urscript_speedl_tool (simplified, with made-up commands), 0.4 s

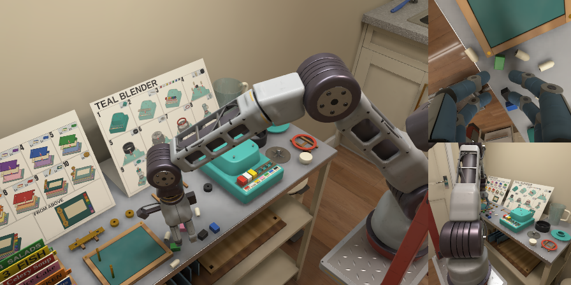R -60 864 683, 14 99 6, -33 -1 94, 26, tips 18 -21 147, 18 21 147, -18 20 147, -18 -21 146. Base. Camera 924, 2 63 77, 100 -2 0

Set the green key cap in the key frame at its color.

speedl(in_tool([0.007, -0.002, 0.009, 0.02, 0.00, 0.01]), a=5)
rq_move(203)
set_thumb([0.000, 0.000, 0.000])
set_index([0.000, 0.000, 0.000])
set_middle([0.000, 0.000, 0.000])
set_ring([0.000, 0.000, 0.000])
set_base([0.000, 0.000, 0.000])
